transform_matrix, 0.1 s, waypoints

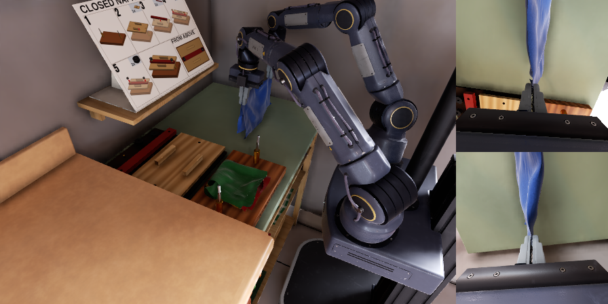R 539 -365 161, 8 -6 -100, 100 0 8, 2. L 544 -102 161, 8 0 -100, -100 0 -8, 2. Base. Camera 161 797 680, 35 -71 -61, -89 -45 1
right matrix: 0.003 0.997 0.076 0.539 0.998 0.001 -0.056 -0.365 -0.056 0.076 -0.995 0.161; gripper: 0.002
left matrix: 0.004 -0.997 0.080 0.544 -1.000 -0.004 0.000 -0.102 0.000 -0.080 -0.997 0.161; gripper: 0.002
base: 0.000 0.000 0.000

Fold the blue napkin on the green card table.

right matrix: -0.002 0.993 0.121 0.567 0.998 0.009 -0.059 -0.366 -0.060 0.121 -0.991 0.191; gripper: 0.000
left matrix: 0.004 -0.993 0.114 0.572 -1.000 -0.003 0.006 -0.101 -0.005 -0.115 -0.993 0.191; gripper: 0.000
